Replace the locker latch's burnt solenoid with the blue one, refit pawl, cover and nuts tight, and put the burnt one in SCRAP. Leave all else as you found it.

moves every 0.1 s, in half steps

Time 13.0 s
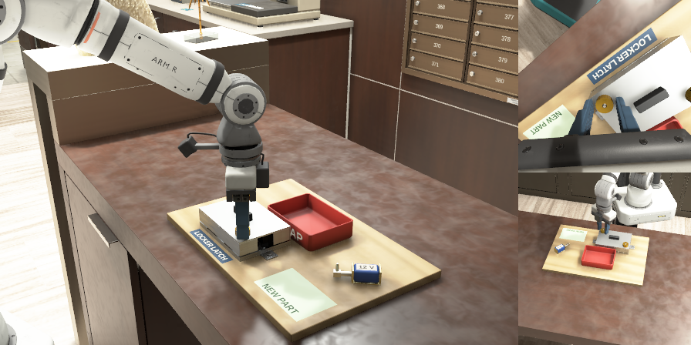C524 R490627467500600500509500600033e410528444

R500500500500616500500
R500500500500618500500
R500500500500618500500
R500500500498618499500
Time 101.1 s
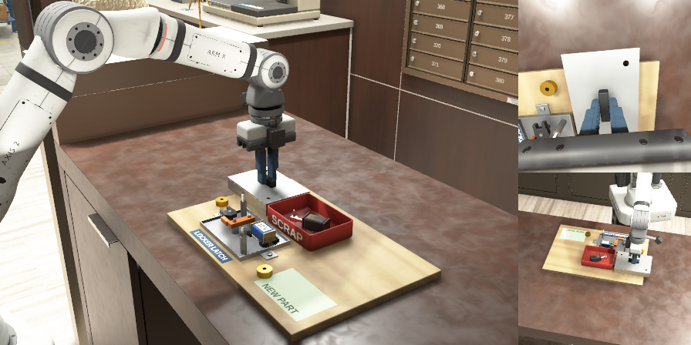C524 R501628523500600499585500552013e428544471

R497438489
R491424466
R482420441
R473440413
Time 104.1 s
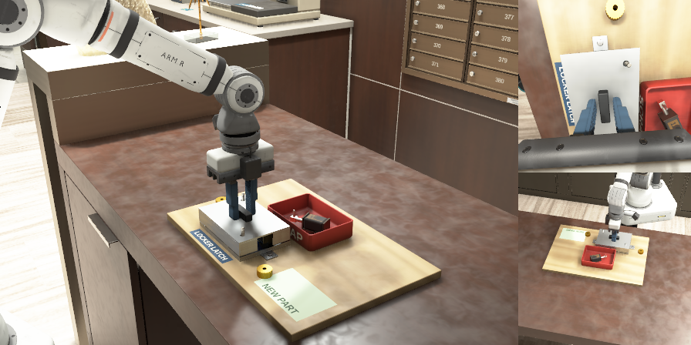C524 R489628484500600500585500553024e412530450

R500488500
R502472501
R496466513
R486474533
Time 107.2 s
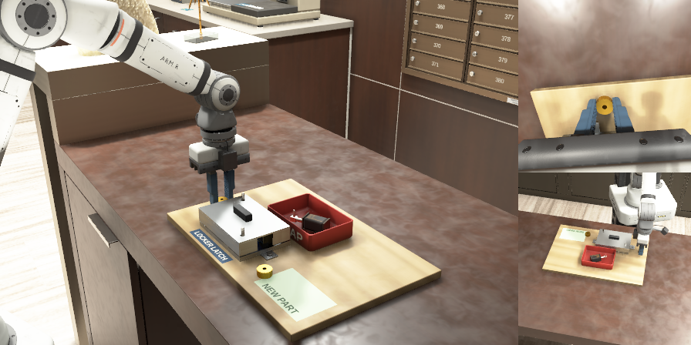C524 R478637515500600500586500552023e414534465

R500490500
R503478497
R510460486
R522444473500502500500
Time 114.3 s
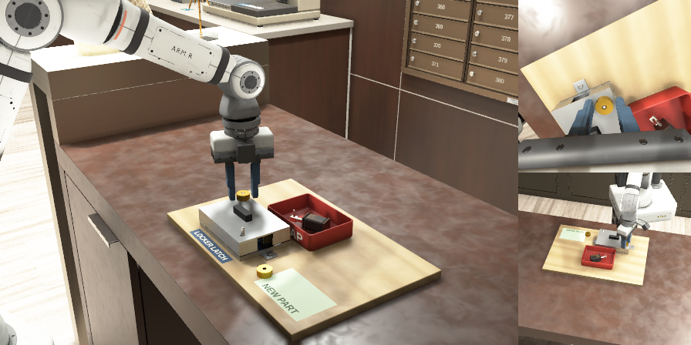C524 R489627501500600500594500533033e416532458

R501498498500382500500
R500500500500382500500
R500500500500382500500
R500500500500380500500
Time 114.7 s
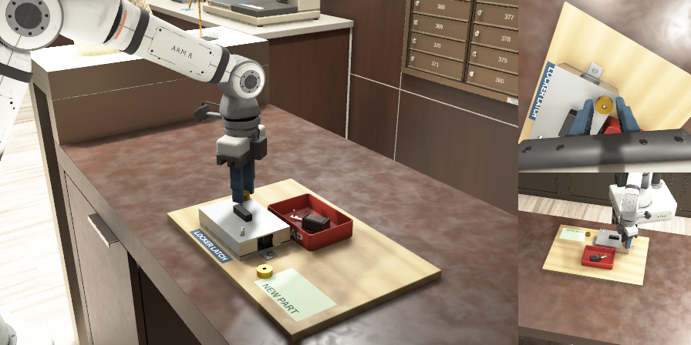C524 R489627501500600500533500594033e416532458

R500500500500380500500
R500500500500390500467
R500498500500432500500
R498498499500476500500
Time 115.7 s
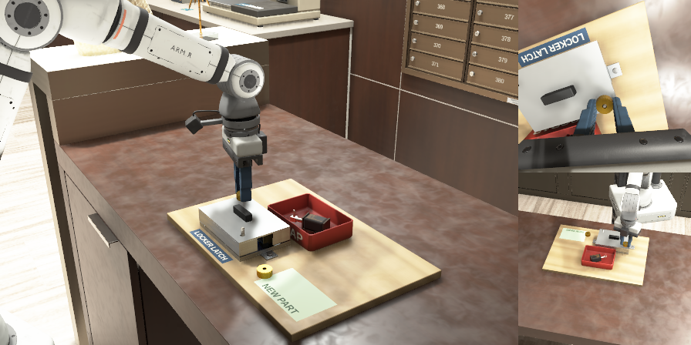C524 R489627501500600500474501597024e415532458

R498500499500600500500
R498500499500618500500
R500500500500618500500
R500500500500618500500
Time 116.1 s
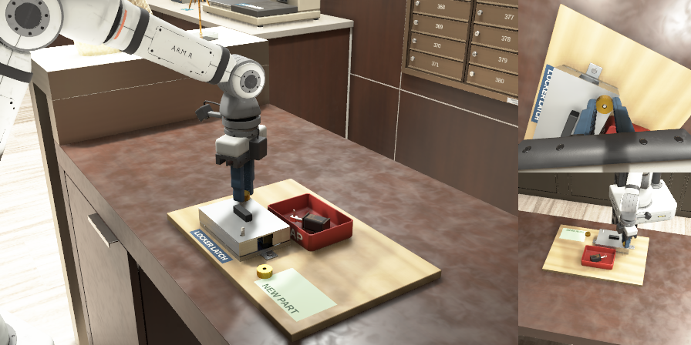C524 R489627501500600500558500582024e416532458

R500500500500618500500
R500500500500620500500
R500500500500620500500
R500500500498618499500
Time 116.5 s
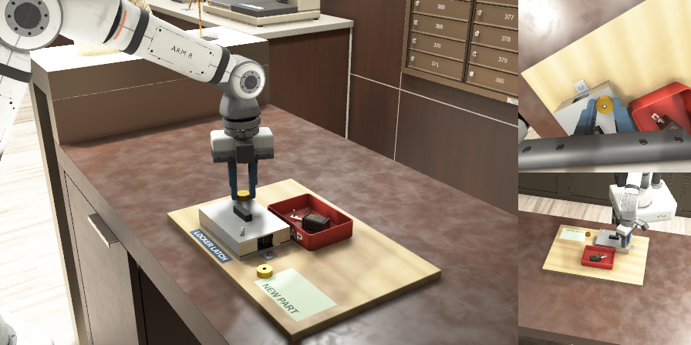C524 R489627501500600500600500505024e416532457

R500500500498618499500
R500500500500618500500
R502500501500618500500
R502500501500620500500
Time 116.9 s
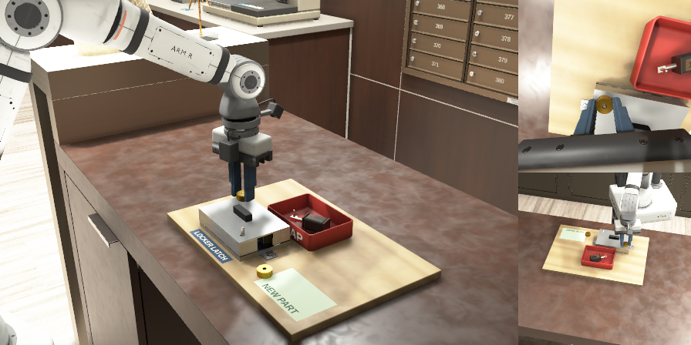C524 R489627501499600500567501426024e416532457

R502500501498620499500
R502502501498618499500
R502502501499618498500
R502502501499620498500
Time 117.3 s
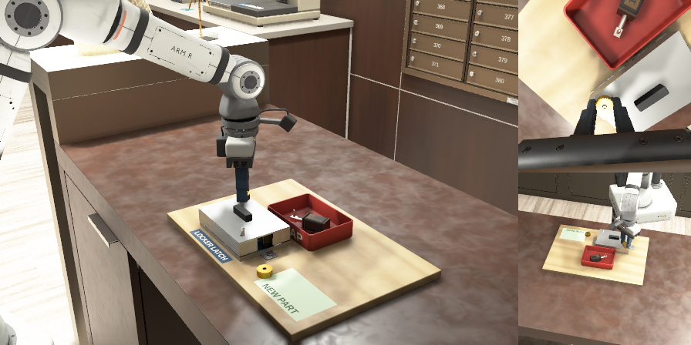C524 R489627501500600500483500401024e416532457

R502502501499618498500
R502502499498618499500
R502502499498618499500
R502502499498620499500
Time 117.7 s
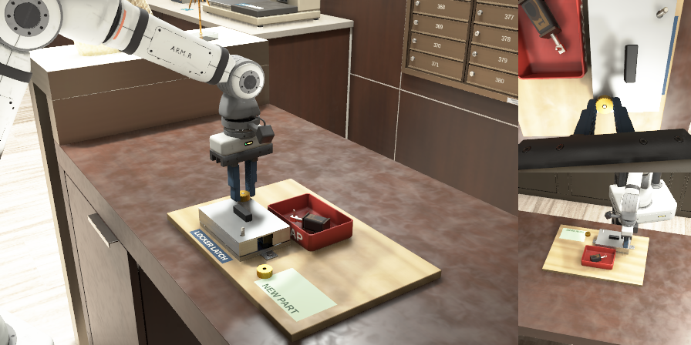C524 R489627501500600500413500451024e415532457

R501502498498620499500
R501502498498618499500
R501502498498618499500
R501502498498618499500
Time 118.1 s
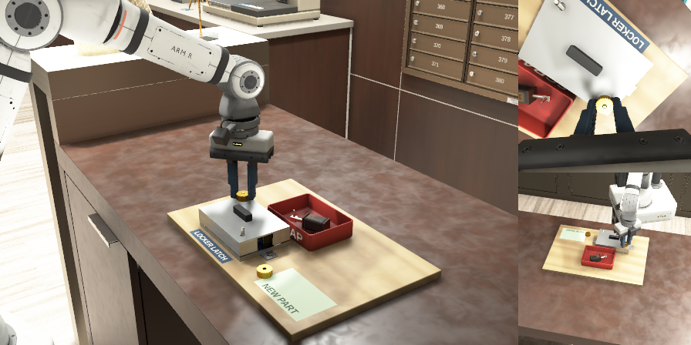C524 R489627501500600500407500538024e416532458

R501502498498610499510
R501502498500570500500
hold
R500498500498504499500
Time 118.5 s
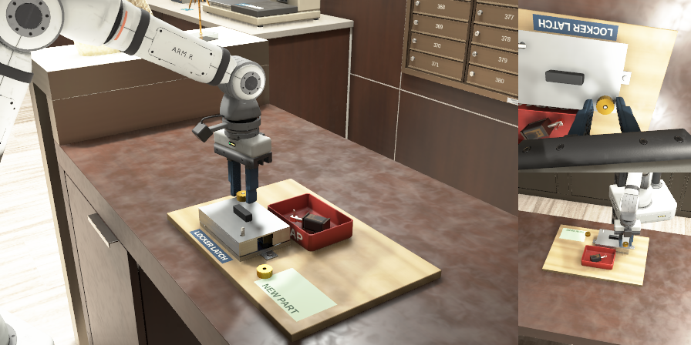C524 R489627501500600500431500573034e416532458

hold
hold
hold
R500500500502450501500
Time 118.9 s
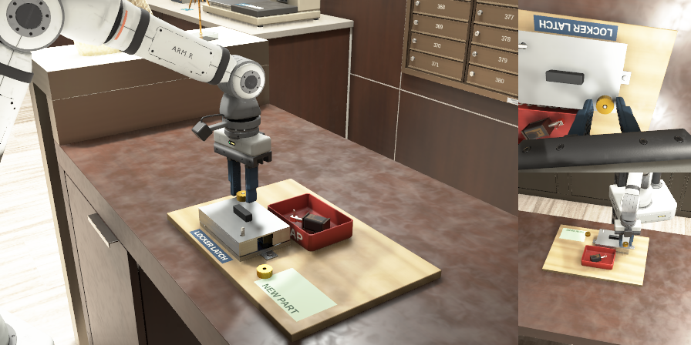C524 R489627501500600499428500569034e416533458

R500500500502400501500
R498500499502382501500
R498500499502382501500
R500500500502382501500
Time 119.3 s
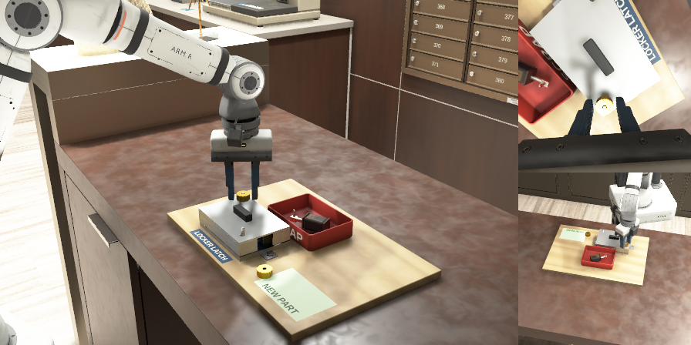C524 R489627501500600501401500489034e416532457

R500498500500382500500
R500498500500380500500
R500500500500380500500
R500500500500382500500
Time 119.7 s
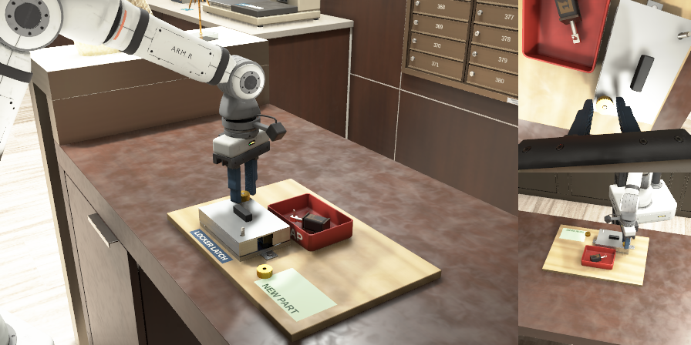C524 R489627501500600500447500415034e416532457

R500500500499382502500
R500500500499382502500
R500500500502382501500
R500500500502380501500
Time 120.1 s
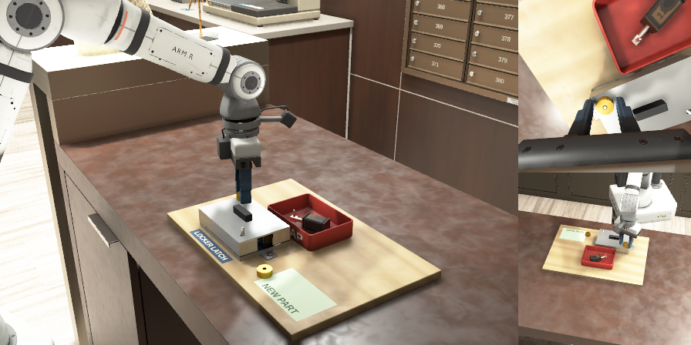C524 R489627501500600500533501406034e416532458

R501500498500380500500
R500500500500382500500
R498498499500382500500
R498498499500382500500
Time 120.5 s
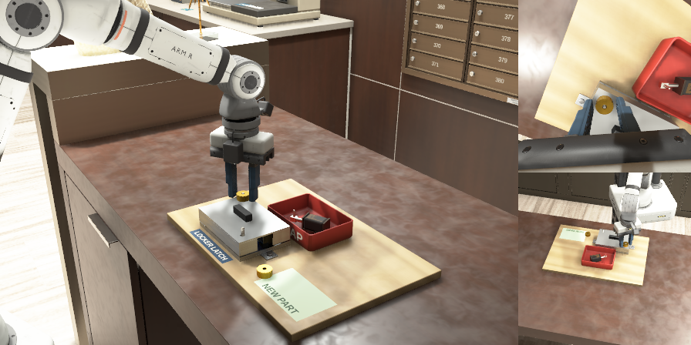C524 R489627501500600500594500467034e416532458

R500500500500382500500
R502500501500382500500
R500500500500380500500
R500500500500380500500
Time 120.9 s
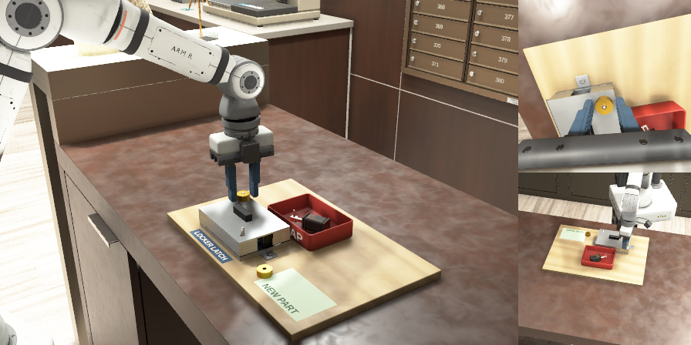C524 R489627501500600500584500554034e416532458

R500500500500382500500
R500500500499382502500
R500500500499382502500
R500500500502382501500
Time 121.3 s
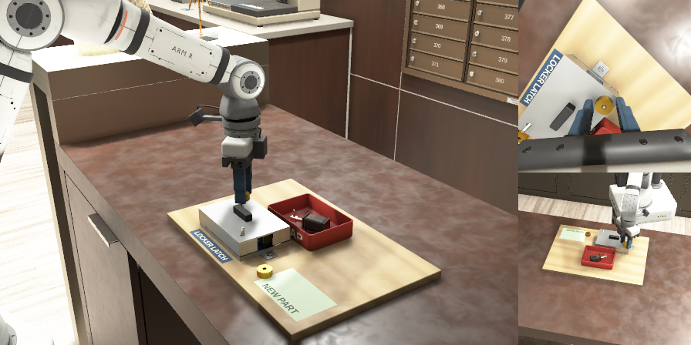C524 R489627501500600499511501599034e416533458

R501498498502390501466
R501498498500430500500
R500500500
R500500500500496500500
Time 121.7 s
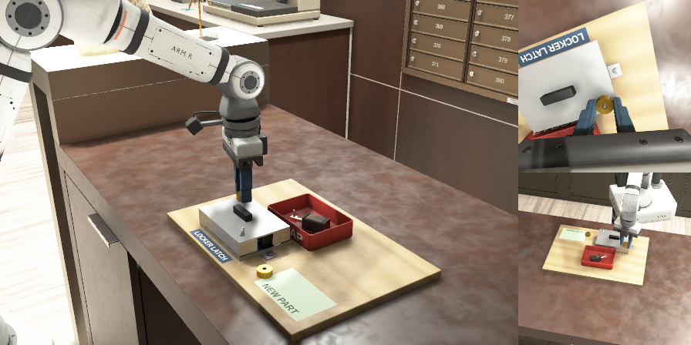C524 R489627501500600500469500595024e416532458

hold
hold
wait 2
R498500499500550500500
R498500499500600500500
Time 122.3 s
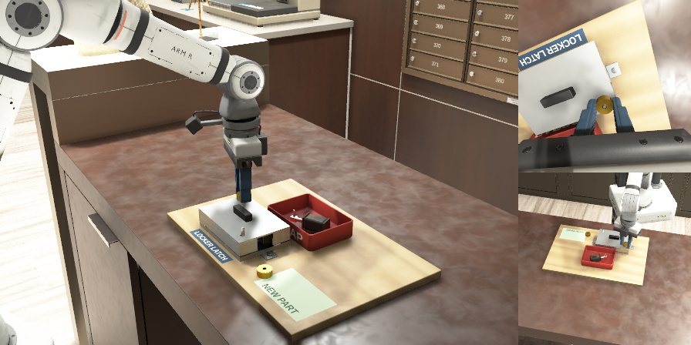C524 R489627501500600500484500599024e416532458

R498500499500618500500
R498500499500618500500
R500500500500618500500
R500500500498618499500
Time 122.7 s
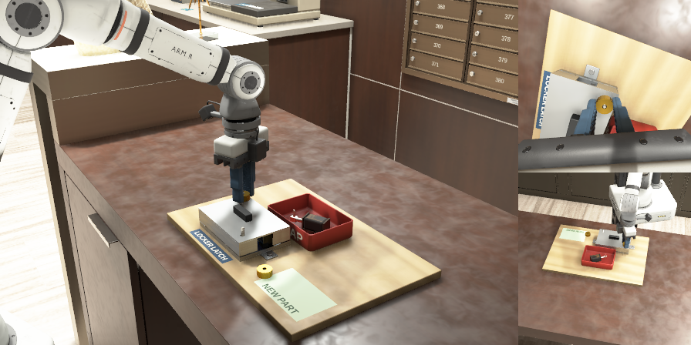C524 R489627501500600500566500575024e416532458

R500500500498620499500
R500500500498620499500
R500500500500618500500
R500500500500618500500
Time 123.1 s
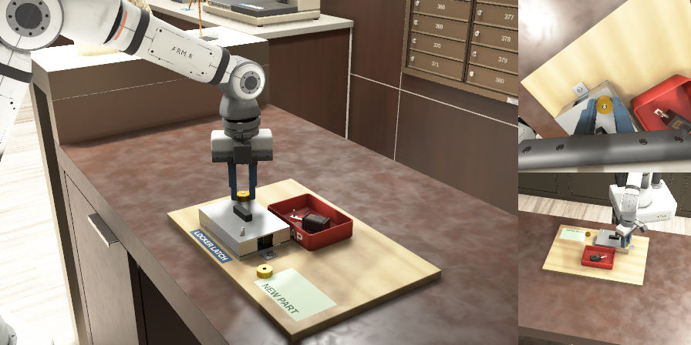C524 R489627501500600500600500495024e416532458

R500500500498618499500
R500500500498618499500
R502500501499620498500
R502500501499620498500
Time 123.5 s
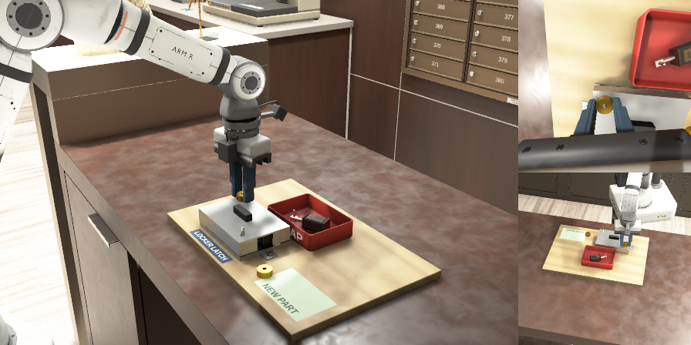C524 R489627501499600500558500419024e416533458

R502500501499618498500
R502500501498618499500
R502500501498618499500
R502500501498618499500
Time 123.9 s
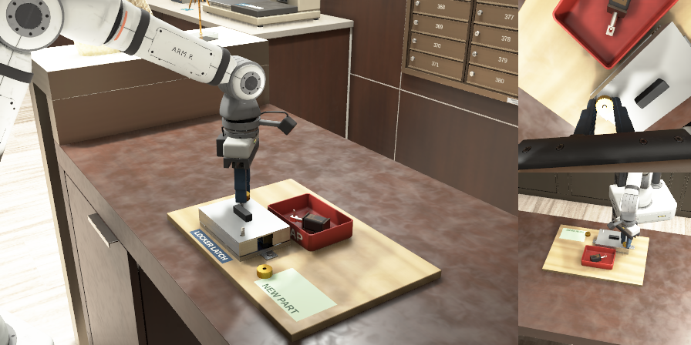C524 R489627501499600501473500404024e416533458

R502500499498620499500
R502500499498620499500
R502500499498618499500
R501500498498618499500
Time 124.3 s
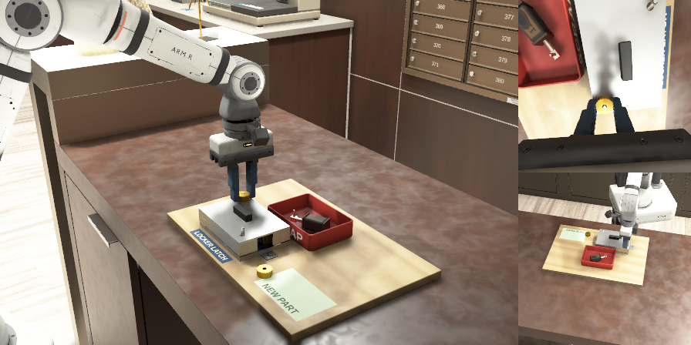C524 R489627501500600501408500461024e416532457

R501500498498618499500
R501500498498618499500
R501500498498618499500
R501500498498612499510
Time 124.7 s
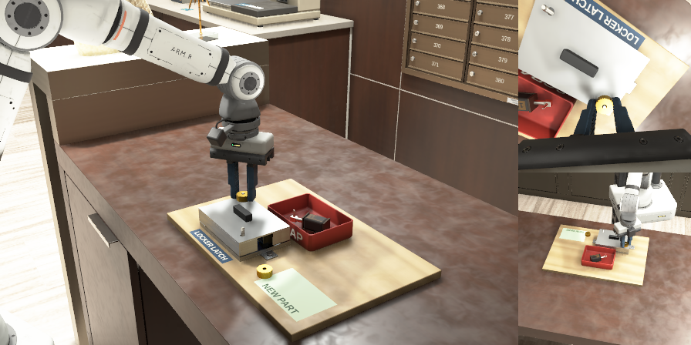C524 R489627501500600501412500547024e416532457

R501500498498570499500
R501500498498524499500
hold
R499500502500500500500
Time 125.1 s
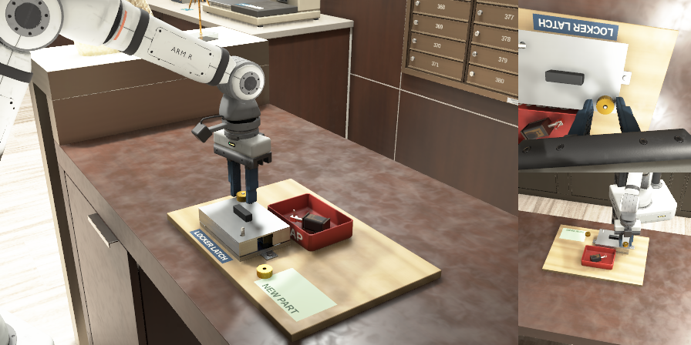C524 R489627501501600500431500572034e416532458

hold
hold
hold
R499500498500450500500
R499500498499400502500
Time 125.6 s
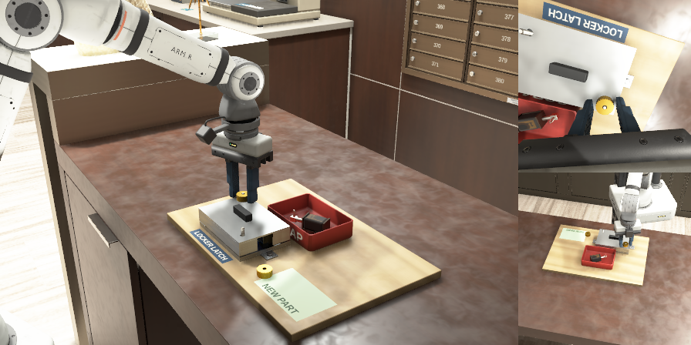C524 R489628501500600500415500552034e416532458

R500498500499382502500
R502498501500382500500
R500500500502382501500
R498500499502382501500
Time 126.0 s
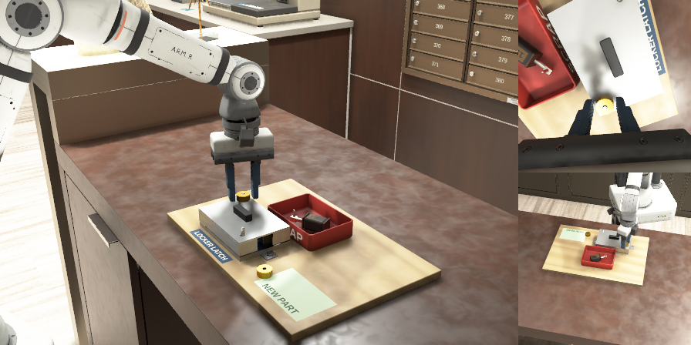C524 R489627501500600500406500467034e416532458

R500500500500382500500
R500498500500380500500
R500498500500380500500
R500500500500382500500
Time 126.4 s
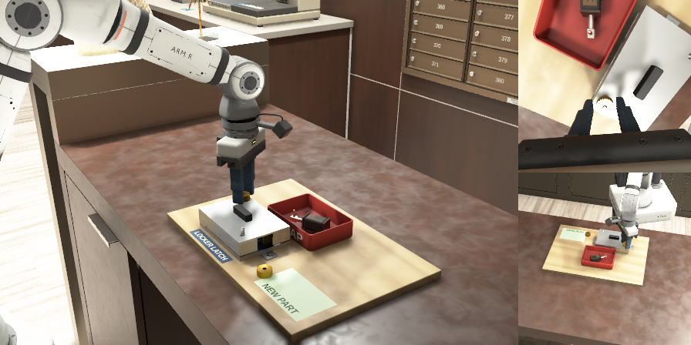C524 R489627501500600500468500405034e416532458

R500500500499382502500
R500500500499382502500
R500500500500382500500
R498498499502382501500
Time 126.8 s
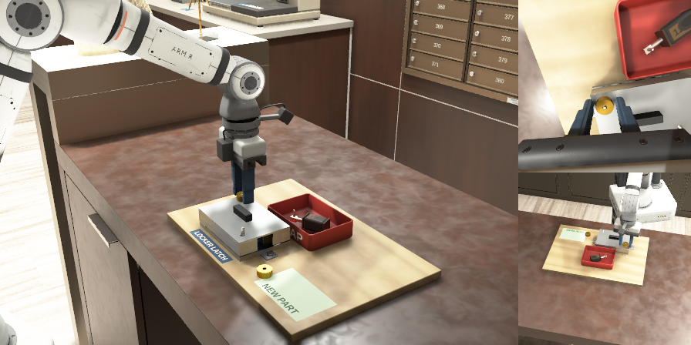C524 R489627501500600500553500416034e416532458

R498498499500382500500
R501500498500380500500
R500500500500380500500
R500500500500382500500
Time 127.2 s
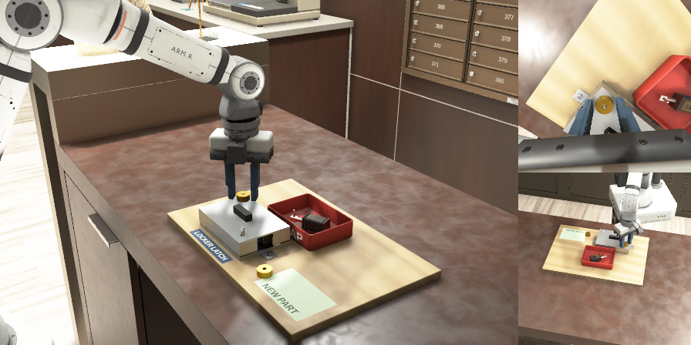C524 R489627501500600500599500489034e416532458

R500500500500382500500
R500498500499382502500
R500498500499382502500
R500500500502382501500
